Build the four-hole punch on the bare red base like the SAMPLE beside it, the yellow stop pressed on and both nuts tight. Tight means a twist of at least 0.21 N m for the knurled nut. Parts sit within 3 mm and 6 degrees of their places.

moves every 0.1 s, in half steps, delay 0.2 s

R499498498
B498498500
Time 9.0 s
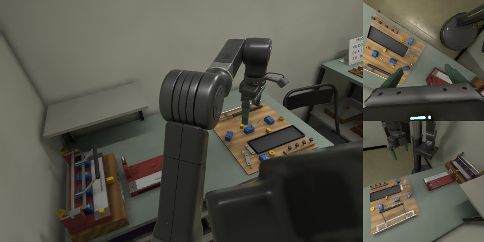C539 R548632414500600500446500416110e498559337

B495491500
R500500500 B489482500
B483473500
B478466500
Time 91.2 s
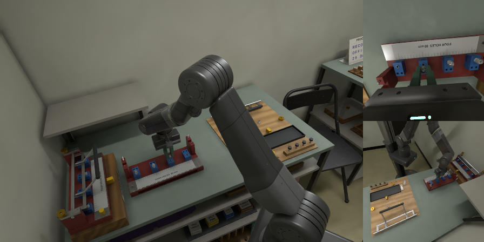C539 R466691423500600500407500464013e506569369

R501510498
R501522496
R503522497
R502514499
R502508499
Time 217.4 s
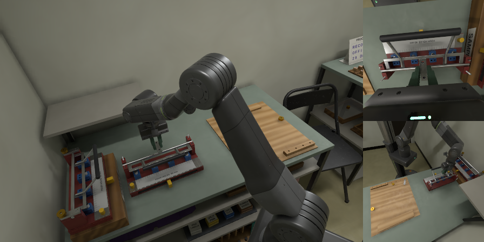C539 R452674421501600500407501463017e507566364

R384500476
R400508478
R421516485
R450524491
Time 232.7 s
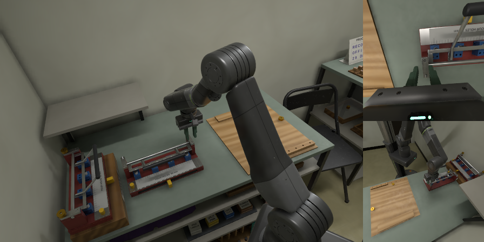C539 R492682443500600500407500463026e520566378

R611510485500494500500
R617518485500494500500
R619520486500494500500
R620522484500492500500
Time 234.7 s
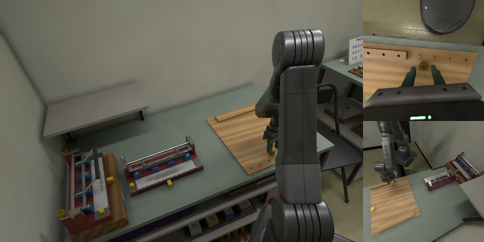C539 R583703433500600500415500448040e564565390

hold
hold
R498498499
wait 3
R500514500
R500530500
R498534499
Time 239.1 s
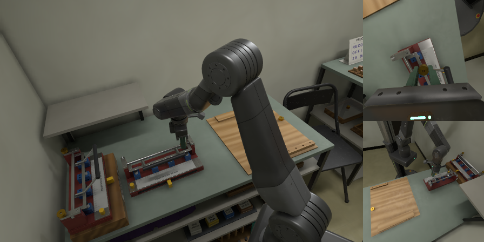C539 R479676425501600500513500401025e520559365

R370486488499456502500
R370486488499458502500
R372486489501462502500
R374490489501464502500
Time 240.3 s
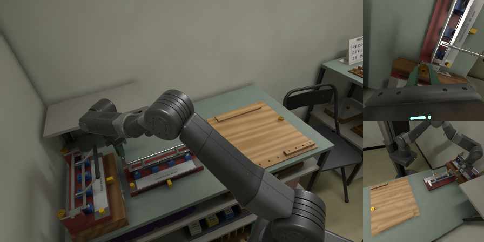C539 R414679420501600500570499429025e483588366

hold
R502498499
hold
hold
R504498499
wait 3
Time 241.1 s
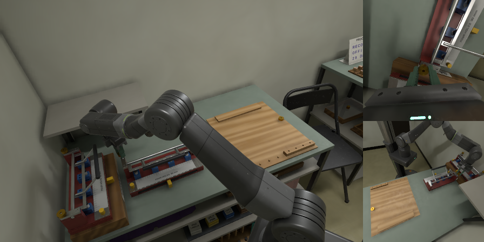C539 R414679420500600501570500429025e483588366

R502500499
R502504499
R502506501
R500508500
R500508500
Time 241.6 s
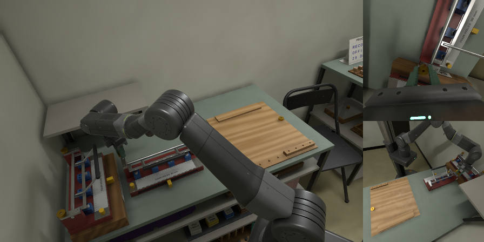C539 R414680420500600501570500429025e483588366

R502508499
R502508499
R502508499
R502506499
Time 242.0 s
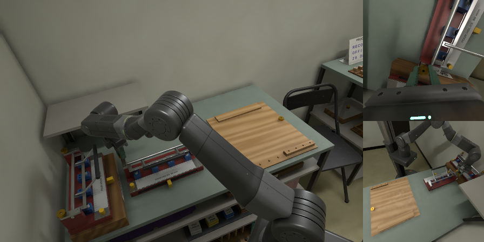C539 R414682420500600501570500429025e482589366

R502502499
hold
hold
R502500499500546500500
R502500499500592500500
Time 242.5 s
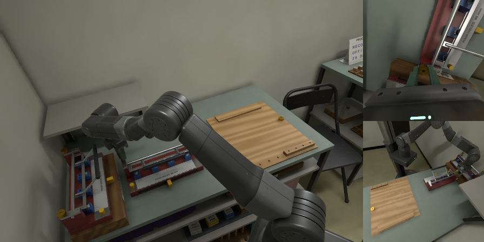C539 R414683420500600501570500429025e482590366

R502500499500610500500
R502500499500612500500
R502500499500614500500
R502500499500612500500
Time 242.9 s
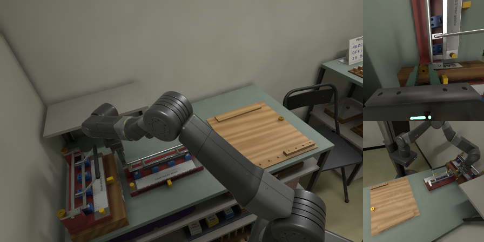C539 R414683420500600500524500403025e482590366

R502500499500612500500
R502500499502612501500
R502500499502612501500
R502500499500612500500
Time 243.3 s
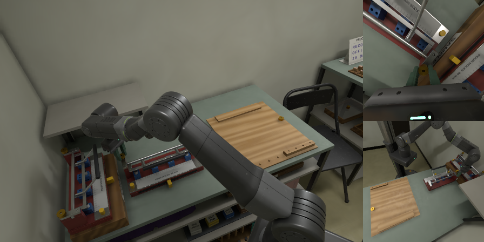C539 R414683420500600500445500417025e482590366

R502500499500614500500
R502500499500614500500
R502500499500612500500
R502500499502612501500
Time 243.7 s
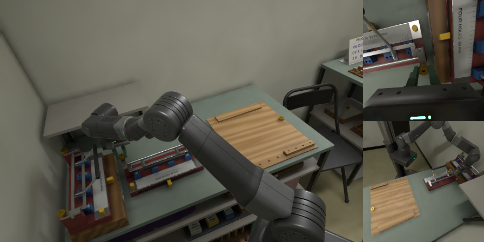C539 R414683420500600500401500485025e482590366

R502500499502612501500
R502500499500612500500
R502500499500612500500
R504500499502612501500
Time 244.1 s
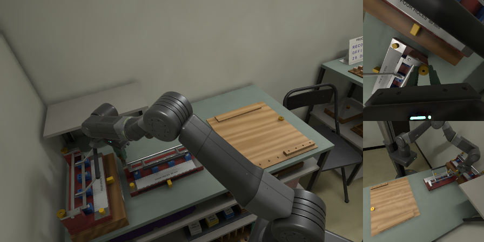C539 R414683420500600500422500562025e482590366

R504500499502612501500
R504500499500606500500
R502500499500568500500
hold
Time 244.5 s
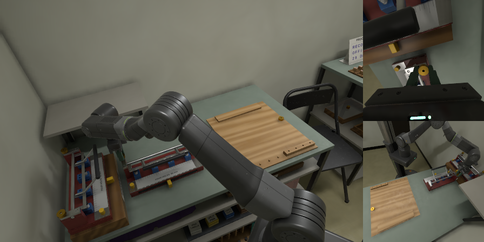C539 R414683420500600500493500600025e482590366

hold
hold
R502500499500500500510
R504500499500500500509
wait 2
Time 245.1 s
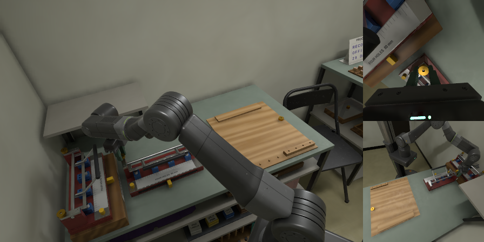C539 R414683420500600500523500597025e482590366

hold
hold
R500498500500474500500
R500498500500430500500
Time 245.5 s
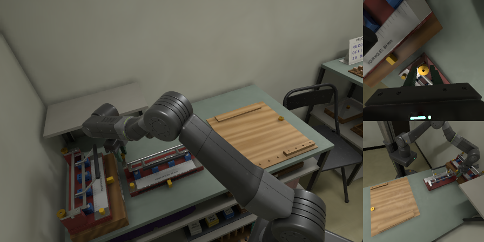C539 R415684420500600500523500597034e482590366

R501498498500398500500
R502498499500386500500
R502498499500386500500
R502498499500386500500
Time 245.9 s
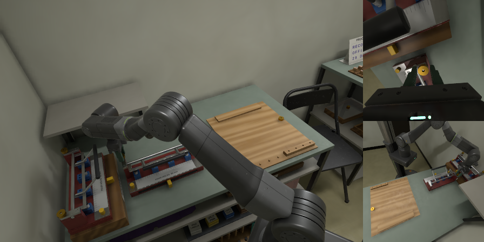C539 R414684420501600500480500598034e482590366

R501498498500386500500
R500498500500386500500
R502498501500386500500
R502498499498384499500
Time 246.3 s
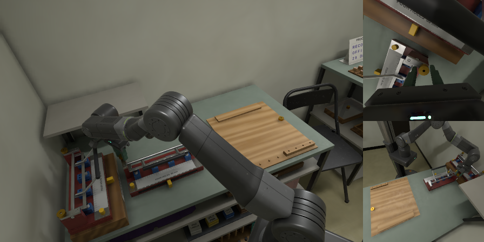C539 R414684420500600501413500550034e482590366

R502498499498384499500
R502498499500386500500
R502498499500386500500
R502498499500386500500
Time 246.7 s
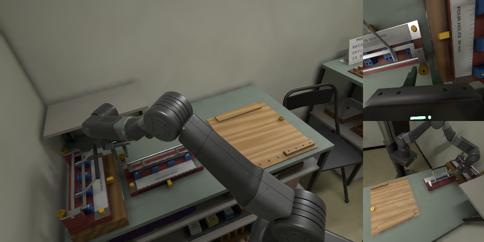C539 R414684420500600500405500467034e482590366

R500498500500386500500
R502498501500386500500
R502498499500386500500
R502498499500386500500
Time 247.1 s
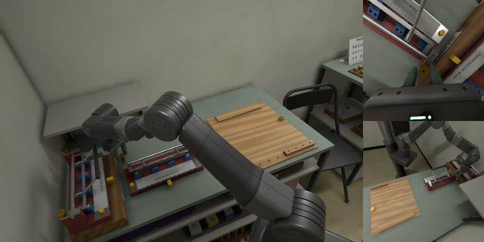C539 R414683420500600500461500408034e482590366

R501498498500386500500
R501498498500384500500
R502498499500384500500
R502498499500386500500
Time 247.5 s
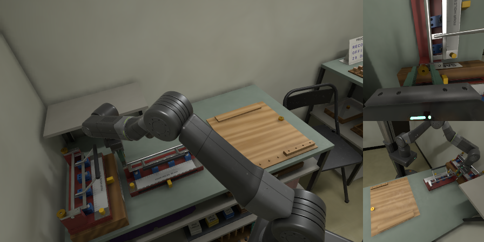C539 R414683420500600500543500410034e482590366

R502498501500386500500
R502498501500386500500
R502498499500386500500
R502498499500386500500
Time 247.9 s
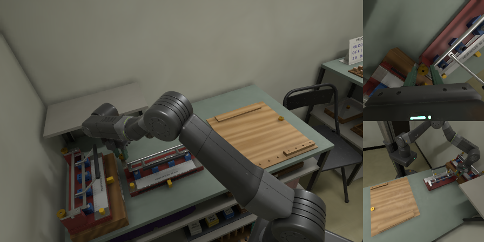C539 R414683420500600500596500473034e482590366

R501498498500410500500
R500498500500456500500
R502498499500488500489
hold
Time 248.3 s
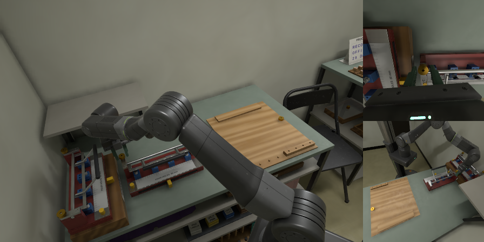C539 R414683420500600500588500548034e482590366

hold
hold
R502500501500526500500
R502500501500570500500
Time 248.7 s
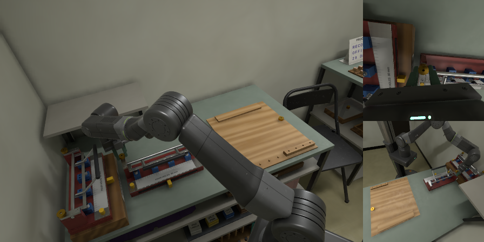C539 R414683420501600500585499553025e482590366

R502500501502602501497
R502500501502614501500
R502500501500616500500
R502500501500614500500
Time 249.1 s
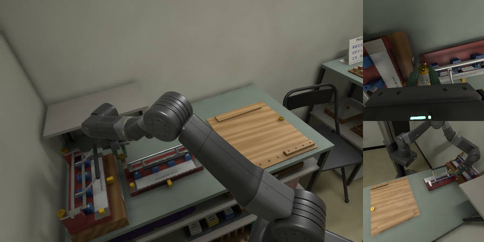C539 R414683420500600500599500512026e482590366

R504500501502614501500
R504500501502616501500
R504500499500616500500
R504500499500614500500
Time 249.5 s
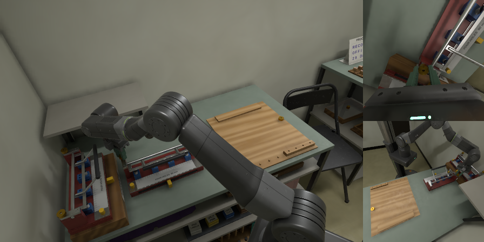C539 R414683420500600500575500434026e482590366

R504500499500614500500
R504500499500614500500
R504500499500614500500
R504500499500614500500
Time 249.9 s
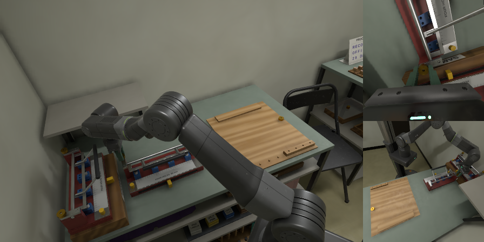C539 R414683420500600500499500400025e482590366

R504500499500616500500
R504500499500616500500
R504500499500614500500
R505500497500614500500
